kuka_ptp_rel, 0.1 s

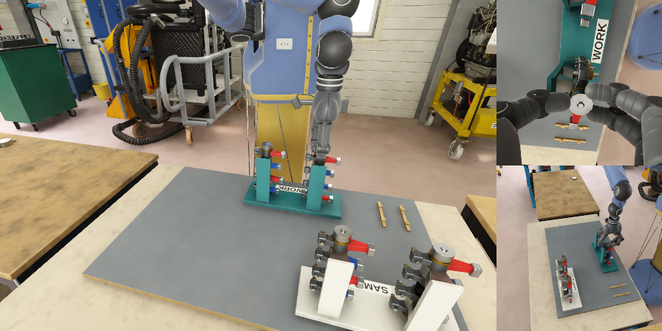R joints 114 20 -116 107 -66 17 8, 718 -16 190, -1 1 -100, -98 22 1, 17, tips 0 -21 158, 15 16 159, -15 20 160. Torso joints 685. Base. Camera 1342 -215 525, -86 0 -51, 1 100 -1

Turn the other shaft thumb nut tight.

PTP_REL {A1 -0.69, A2 0.27, A3 0.93, A4 -0.05, A5 -0.89, A6 -0.55, A7 10.29}
GRIP(2.0)
